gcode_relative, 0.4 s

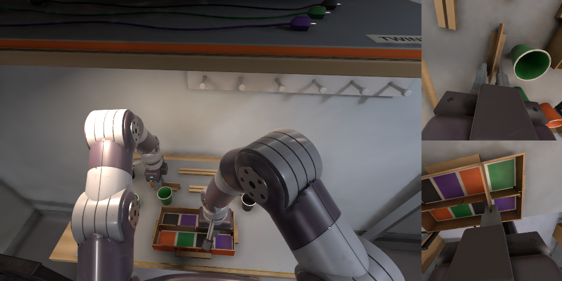R 297 11 83, 1 1 -100, -1 -100 -1, 2. L 494 248 50, -1 0 -100, -100 0 1, 23. Base. Camera 25 6 766, 72 4 -70, 6 -100 0

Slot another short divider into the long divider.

T1 G91 G1 X0.4 Y-0.1 Z-27.3 A-0.6 B0.4 C0.0 S0.1
T2 G91 G1 X-0.1 Y-0.3 Z-4.8 A-0.1 B-0.1 C0.0 S0.0
